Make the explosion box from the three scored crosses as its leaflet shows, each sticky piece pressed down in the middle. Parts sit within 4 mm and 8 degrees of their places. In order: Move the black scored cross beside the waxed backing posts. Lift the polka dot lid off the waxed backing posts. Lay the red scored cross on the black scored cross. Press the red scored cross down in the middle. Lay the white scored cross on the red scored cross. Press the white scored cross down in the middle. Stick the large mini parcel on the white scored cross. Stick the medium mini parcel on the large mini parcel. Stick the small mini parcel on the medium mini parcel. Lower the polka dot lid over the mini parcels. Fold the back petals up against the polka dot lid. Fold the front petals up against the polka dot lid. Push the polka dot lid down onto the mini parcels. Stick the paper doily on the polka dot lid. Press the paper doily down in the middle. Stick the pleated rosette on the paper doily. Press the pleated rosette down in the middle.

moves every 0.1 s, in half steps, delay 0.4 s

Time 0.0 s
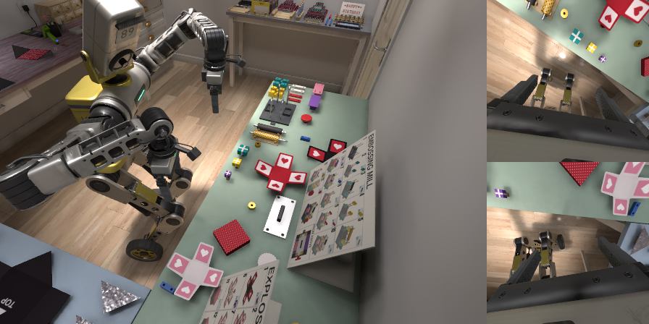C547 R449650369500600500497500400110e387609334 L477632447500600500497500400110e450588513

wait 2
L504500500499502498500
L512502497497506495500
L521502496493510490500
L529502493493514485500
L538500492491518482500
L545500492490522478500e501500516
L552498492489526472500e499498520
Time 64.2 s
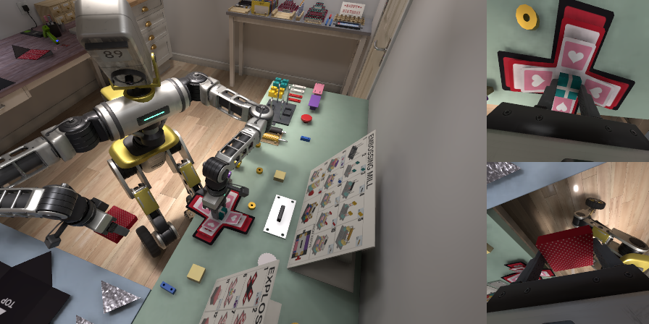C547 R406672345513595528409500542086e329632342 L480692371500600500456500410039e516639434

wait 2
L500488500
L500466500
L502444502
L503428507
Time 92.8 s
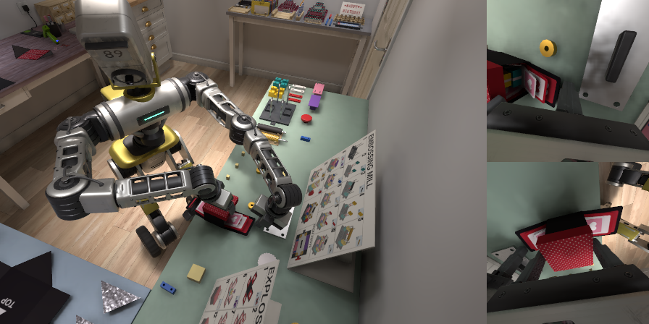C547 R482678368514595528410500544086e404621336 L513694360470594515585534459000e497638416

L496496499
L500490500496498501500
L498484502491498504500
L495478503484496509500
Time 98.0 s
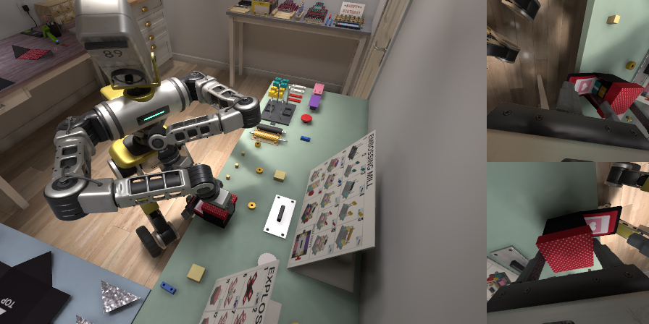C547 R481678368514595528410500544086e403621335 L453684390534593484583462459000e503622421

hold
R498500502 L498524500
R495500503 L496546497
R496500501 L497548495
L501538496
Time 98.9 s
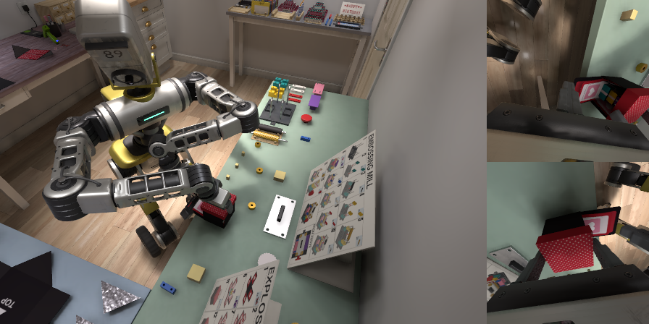C547 R480678369514595528410500544086e403621335 L453693389534593484583462460000e502627419

L507502497
L505500497500498500500
L502498498
L502496500
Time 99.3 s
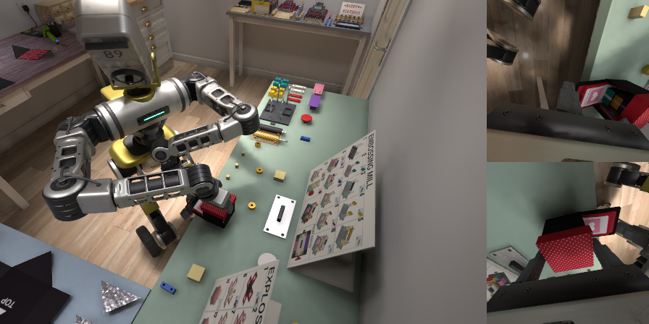C547 R480678369514595528410500544086e403621335 L454695389534593484583462460000e502628420

L502490498496502501500
L505484497491502504500
L507476497482504507500
L509472496476506510500
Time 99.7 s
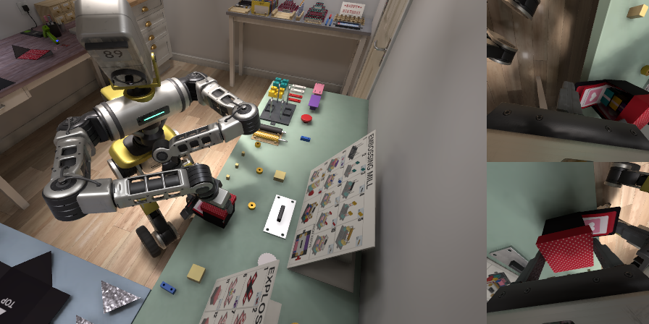C547 R480678369514595528410500544086e403621335 L455695388534593484584462460000e503628420

L514470492471506511500
R500500500502500502500 L516470491471506511500
R500496500504500509500 L520472490473506511500
R502492500509498518500 L525474488473506511500
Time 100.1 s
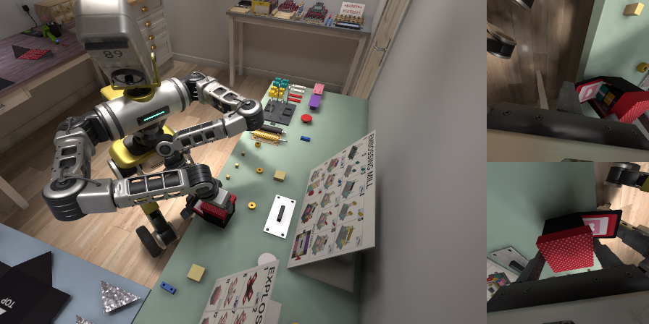C547 R480678369514595528410500544086e403621335 L456690387528591470584462463000e508626425

R504492501512498525500 L527478487473506511500
R502492498512500525500 L529482485475506512500
R502490498512500525500 L529490485477504512500
R502490500510500522500 L531498486480504510500
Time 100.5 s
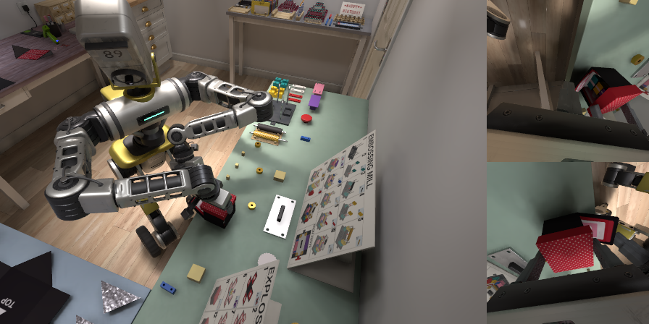C547 R480677369507595531410493543086e406622336 L460684385520586453586461466000e517625436

R502494500506500513500 L529508487482506511500
L525514488482506509500
L518518491486504508500
R500500500500500500500 L511516494491502506500
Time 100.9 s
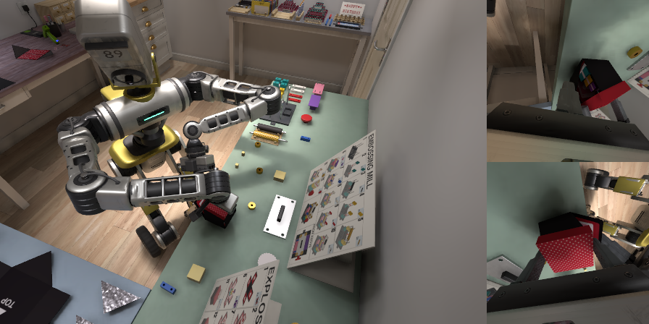C547 R481675368490592539413473542086e414623341 L467682382511578438588463470000e524629449

L507510495493500505500
L505506497
hold
hold
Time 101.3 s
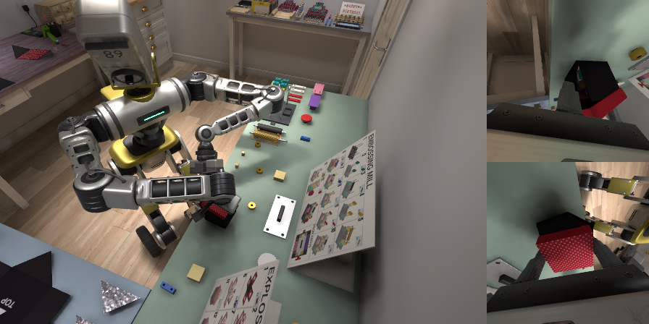C547 R481675368489591540414471542086e415623342 L471685380504571430589465471000e527635459

hold
L504500499
L507500497
L507500497
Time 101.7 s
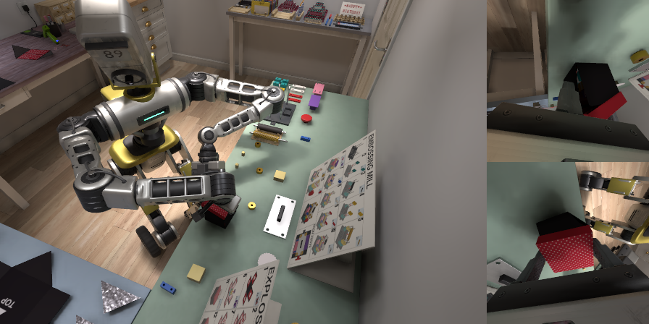C547 R481675368489591540414471542086e415623342 L471686380504570429590466471000e528636460

L505500497
hold
hold
hold
hold
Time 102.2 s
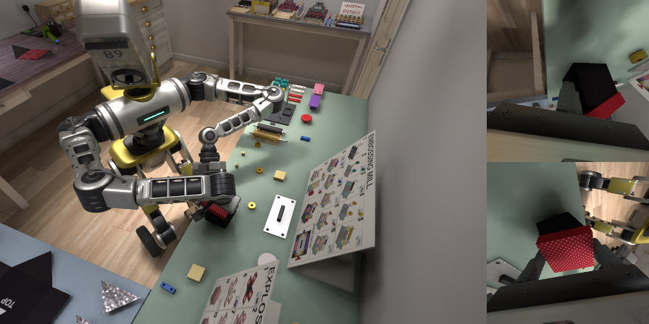C547 R481675368489591540414471542086e415623342 L473686379504570429590466471000e528636461

R500508500494500487500e478490488 Le500492502
R502514500487500471500
R500514498482500464500
R502512498484500466500 L498500502
R502506500490500480500 L488502508505504507500
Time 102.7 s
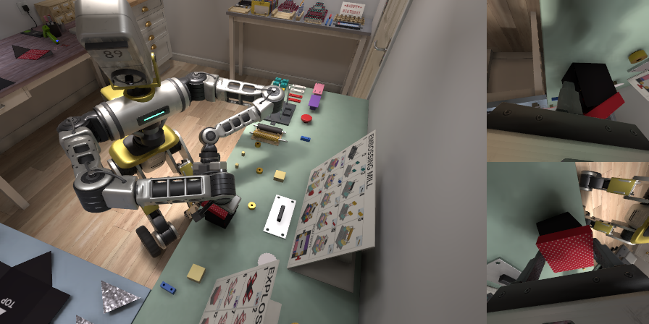C547 R481675368492592538413475542086e414622341 L473686379504570429590466471000e528636461

R500502500 L477504512508506514500
R500502500500500498500 L475504514510506514500
R500504498 L478504510508504512500
L487502506
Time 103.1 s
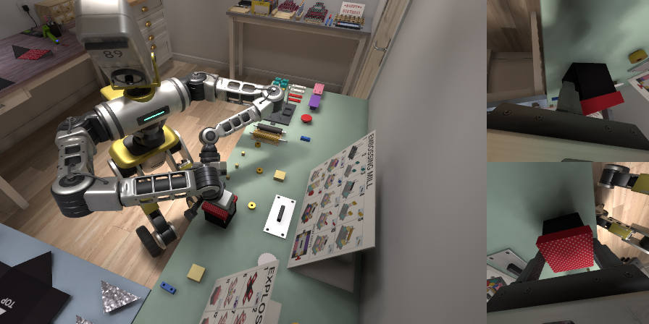C547 R481678368512595529410498543086e404621336 L472686380503571429590466471000e528635461

hold
hold
hold
hold
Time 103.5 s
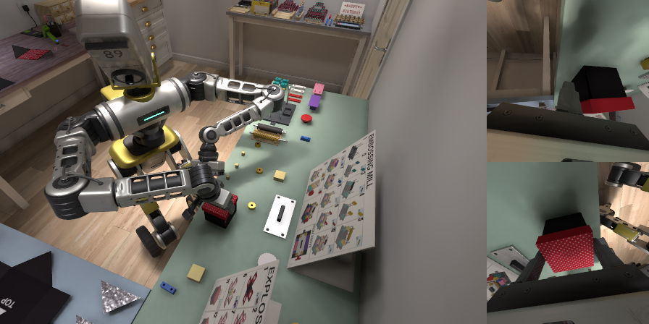C547 R481678368514595528410500543087e404621336 L467686382494574434591477466000e528635461

hold
L502500498
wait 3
R500502500500500500515
L500502500
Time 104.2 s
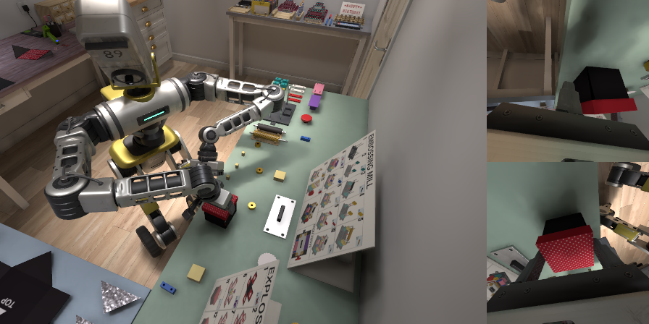C547 R481678368514595528410500543087e404621336 L467687382494574434591477466000e528635461

Le500490498
hold
hold
L500500500
R498490498 L503498505506502501500
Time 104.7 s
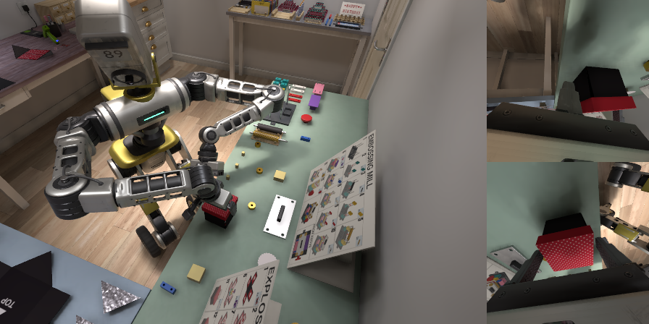C547 R481678368514595528410500543102e404621336 L467687382494575434591477466000e528635461

R495468493 L507498516516502503500
R494446491 L513496527524502505500
R494434491 L518494534529502506500
R474440489 L523490537534504504500
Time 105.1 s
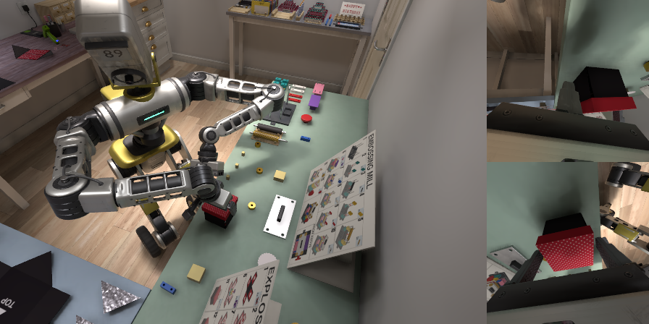C547 R481678368514595528410500543102e404620336 L468687382494575435591478465000e528633461

R438460482 L529488538536504505500
R409482476 L543480541536502501500
R399498475 L565468545536500495500
R397506474e397506482 L581460546534500490500
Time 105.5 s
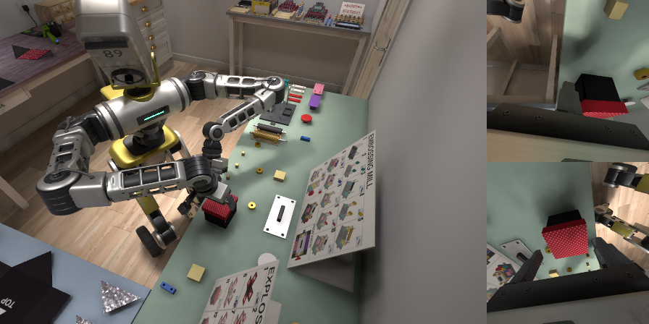C547 R478665366514595528410500543102e400615335 L472685389490587452591488460000e528626465

R395508474e394504492 L587458545535500488500
R395508474e394512498 L587458537535500488500
R395508476 L585462524535502488500
R395508474500500502500 L571472512529510489500
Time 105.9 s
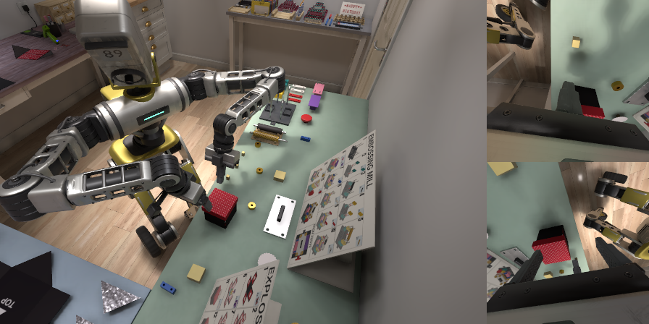C547 R458664361514595528410501544102e379615330 L485679398492597475590497457000e528620472

R395510474 L547484501516522493500
R397508474 L530492493505532497500
R399508475 L522496490500536500500
R414506480 L523496488500536500500e499498496
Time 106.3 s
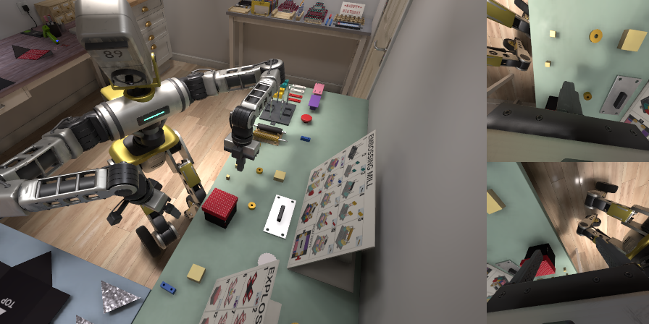C547 R435665355514595528410501544102e356619331 L502671404499600498589500454000e527615472

R440506484 L523496486500536500500e499498494
R465502491 L523496484500536500500e500502490
R481502494 L522498482500536500500e500502490
L522498480500536498500
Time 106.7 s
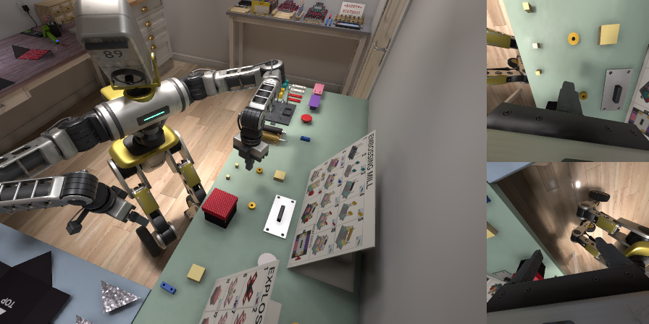C547 R414667350514595528410501544102e336626338 L507670402500600501575500433000e527615471

R496500499 L522496480500536498500
L522498480500536500500
L522498480498536500500
L520498479500536500500
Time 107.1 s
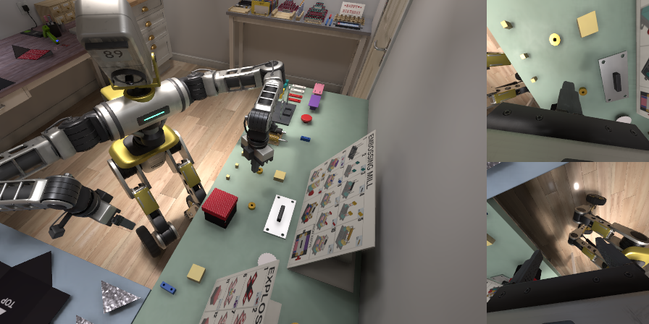C547 R409667349514595528410500544102e331628341 L512669398500600501554500416000e527615468

L520498479500536500500
L522498480500536500500
L522498482500536500500
L520498481500536500500
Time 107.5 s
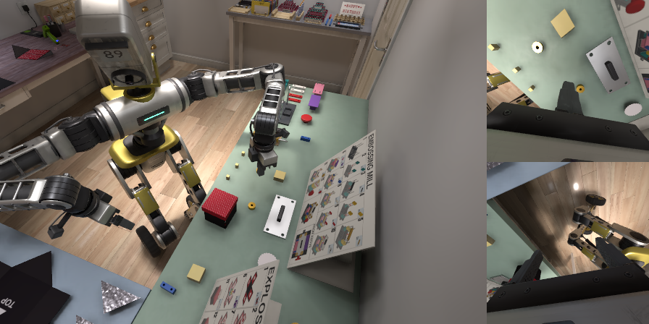C547 R409667349513595528410500544102e331628341 L517668394500600500530500405000e527616465

L520498481500534500500
L518498483500528500500
L512498488500520500500
L507498493500512500500
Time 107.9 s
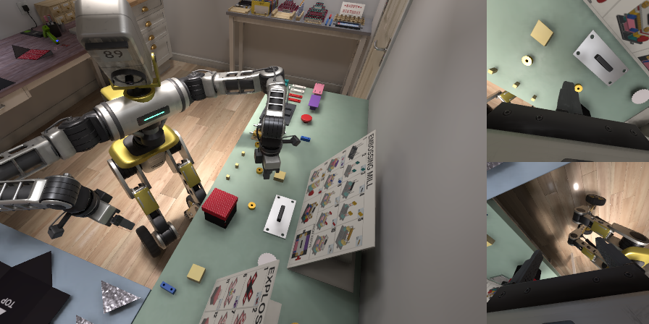C547 R409667349513595528410500544102e331628341 L521668390500600501503501400000e526617461

L503500496500506500500
hold
L500500500498502500500
hold
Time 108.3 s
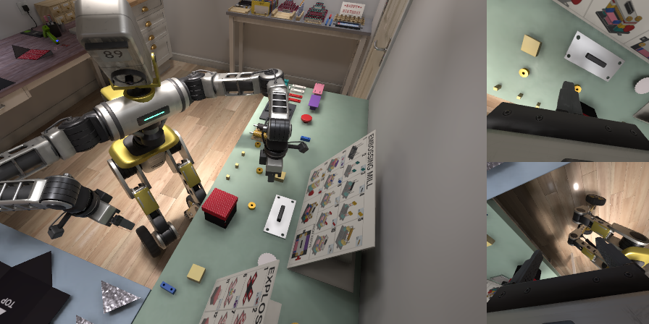C547 R409667349513595528410500544102e331628341 L524667387500600501487501401000e526618459

L500500500500500500500
hold
L500500500
hold
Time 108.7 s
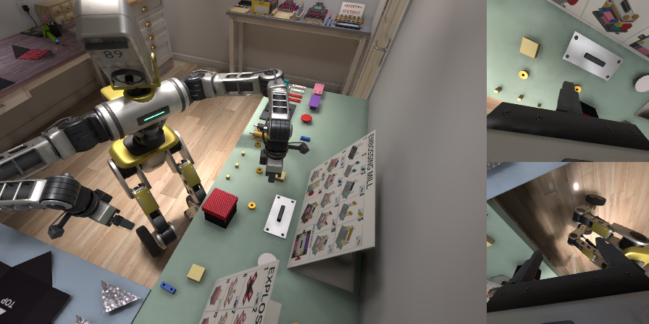C547 R409667349513595528410500544102e331628341 L524667387500600500486500401000e526618459

hold
B502500495
B509500481
L500500498 B518499463
R498502498 B524499449
L499500496 B526499444
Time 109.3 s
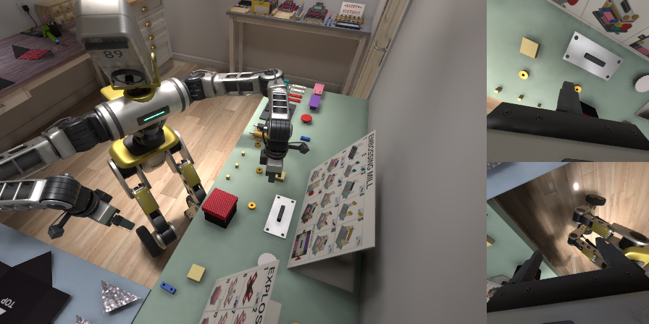C547 R409667349513595528410500544102e331628341 L524667387500600500486500401000e526618458

R498500500 B524499448
B518499462
B509500481
R502498502 L502500504
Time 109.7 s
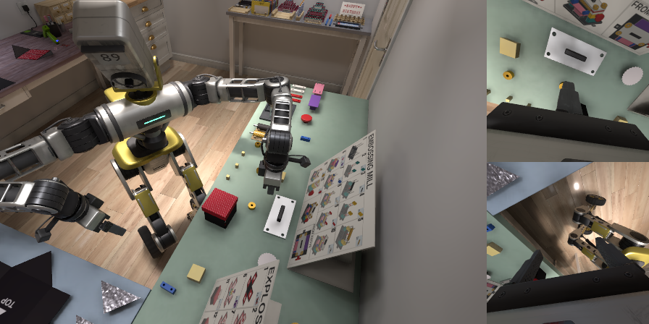C547 R402667343517595526416500554102e322628345 L521667367500600500474500403000e532618434

hold
hold
hold
hold
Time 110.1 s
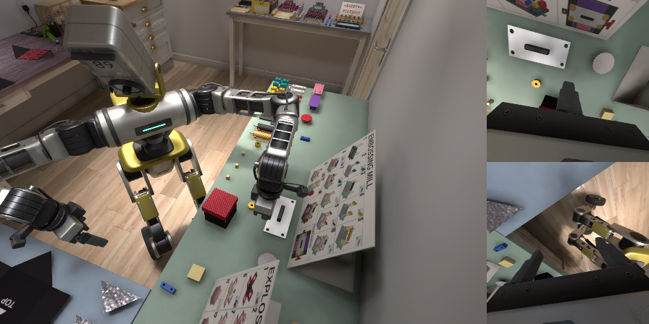C547 R396667338519595524421500562102e318628348 L517667351500600500465501406000e533618421

L504500478500500500540
L505502452500500500540
L507506430500500500540
L508510418500500500534
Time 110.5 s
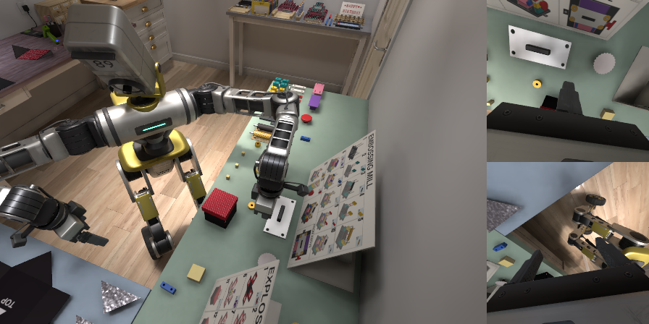C547 R396667339519595524421500561102e318628348 L517667352500600500466500406000e533618422

L510524418
L508540426
L507558448
L503566472
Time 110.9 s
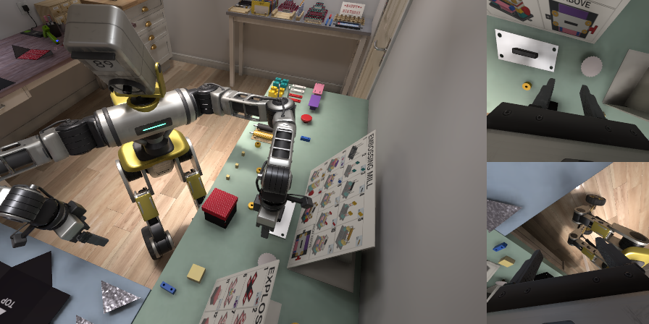C547 R396667339519595524421500561102e318628348 L519669339500600501466501406073e526619410

L504556488
L502540496
L500524500498500500500
L500514500
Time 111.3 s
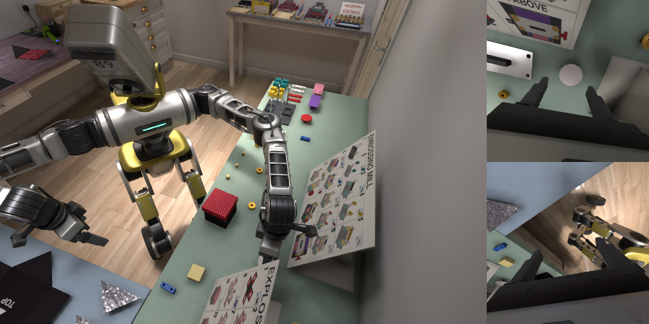C547 R396667339519595524421500561102e318628348 L520680327500600501466501406073e517626399

hold
L500502500
hold
hold
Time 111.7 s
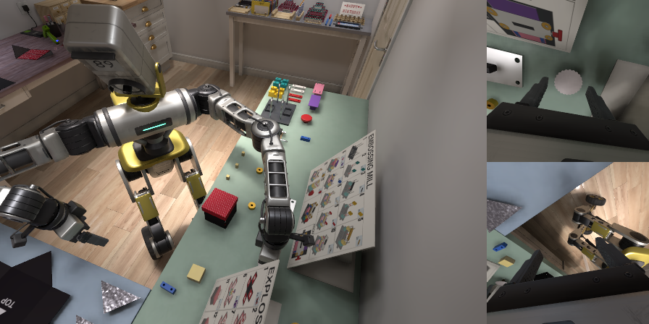C547 R396667339519595524421500561102e318628348 L520686327500600500466500406073e517629399

hold
hold
hold
L498500502
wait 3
L498518500
L494534498
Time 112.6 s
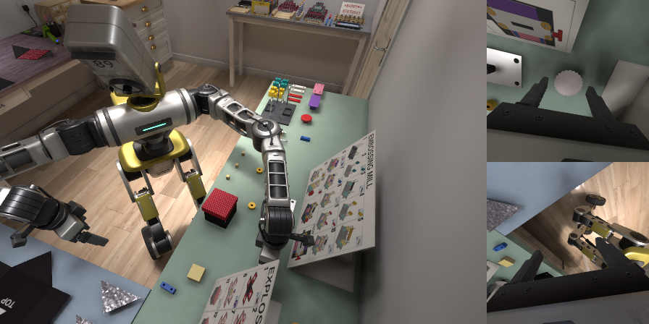C547 R396667339519595524421500561102e318628348 L520686327500600500465500406073e518629399

L494528498
hold
hold
hold
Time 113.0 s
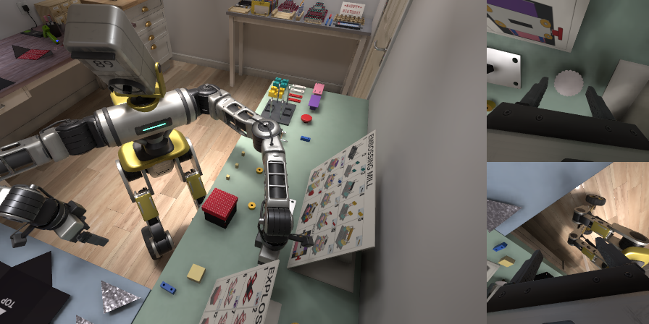C547 R396667339519595524421500561102e318628348 L519690327500600500466500406073e518631399

L500500500500500500483
hold
hold
hold
hold
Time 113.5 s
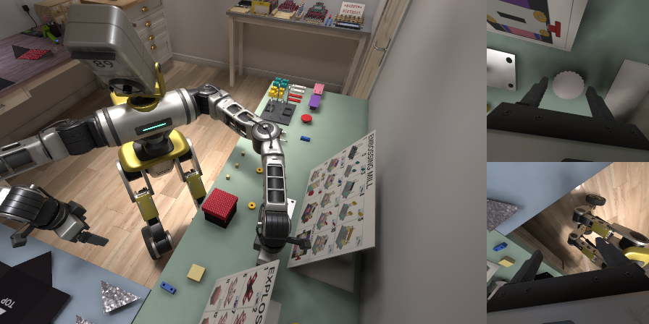C547 R396667339519595524421500561102e318628348 L519691327500600500466500406068e517631399

hold
hold
hold
hold
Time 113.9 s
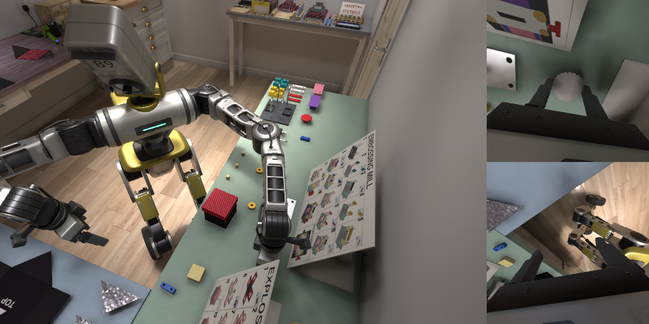C547 R396667339519595524421500561102e318628348 L519691327500600500466500406056e517631399

hold
hold
hold
hold
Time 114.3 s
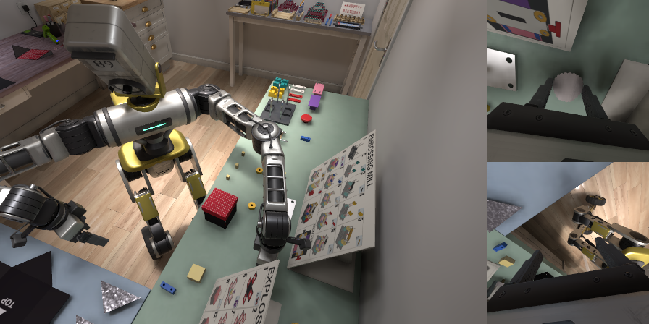C547 R396667339519595524421500561102e318628348 L519691327500600500466500406056e517631399

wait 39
L500478500
L500452500500500498500
L500426502
L496414504
L480416520
L463432541500502500500
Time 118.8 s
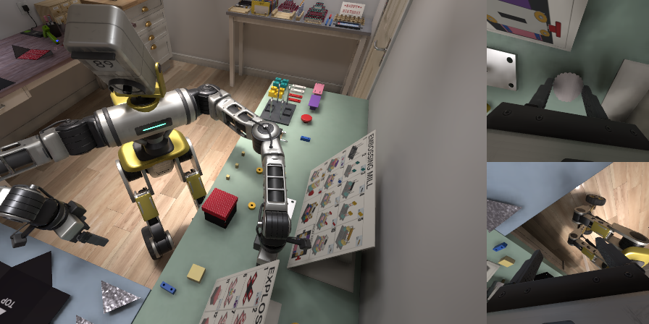C547 R396667339519595524421500561102e318628348 L519688327500600500466500406056e517629399

L447460561500504500500
L436484575502506502500e541476553
L432496581502506502500e537482551
L430496584502504500500
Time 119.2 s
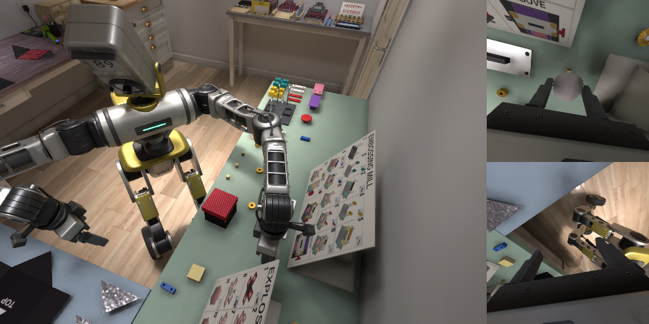C547 R396667339519595524421500561102e318628348 L516671330501600500465500406056e520620403

L430496582500504500500
L430498580500504502500
L430498580502504502500
L434498575502504502500
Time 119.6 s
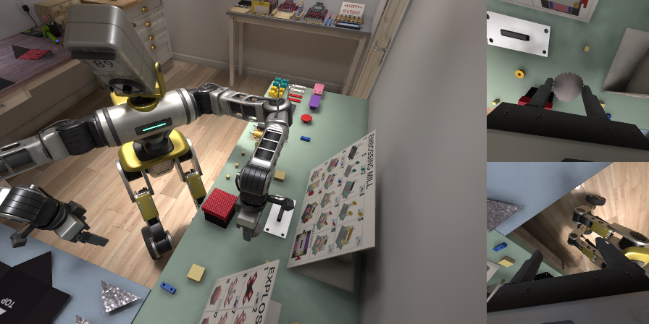C547 R396667339519595524421500561102e318628348 L503667346501600500462500408056e528616414

L449498557502504500500
L467500537
L480500520500502502500
L490500510
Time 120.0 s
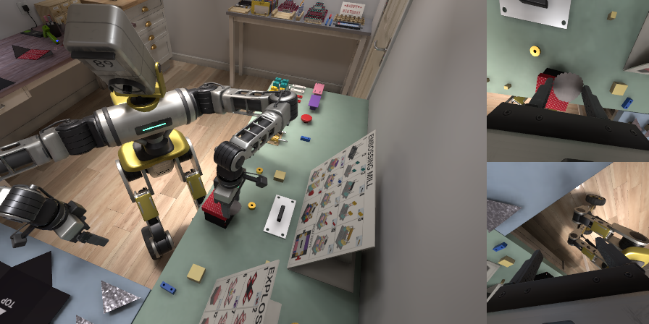C547 R396667339519595524421500561102e318628348 L488666363501600500459500409056e532615420

L496500504
L498500502502500500500
L498500502
hold
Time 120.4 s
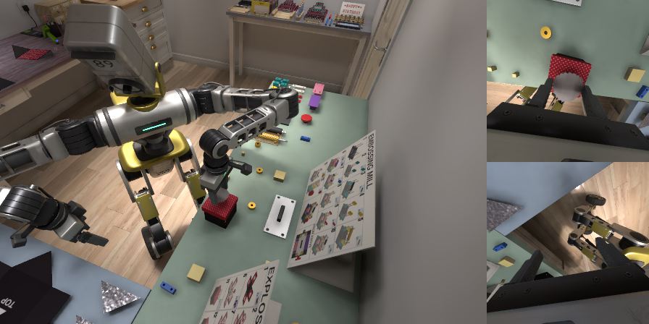C547 R396667339519595524421500561102e318628348 L481665370501600499457500410056e532614421

hold
hold
L502518498500502500500
L504532496e504510502
